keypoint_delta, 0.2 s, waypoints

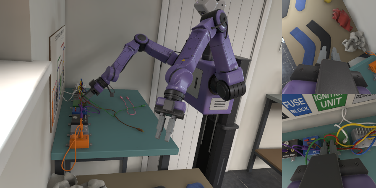R -270 460 1229, -68 72 -17, -24 0 97, 10. L 109 356 679, -20 84 -51, -93 1 38, 20. Base. Camera 1349, 3 31 95, 99 -11 0

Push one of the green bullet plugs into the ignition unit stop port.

R500508500497499509502499490 L500500500 B500500500
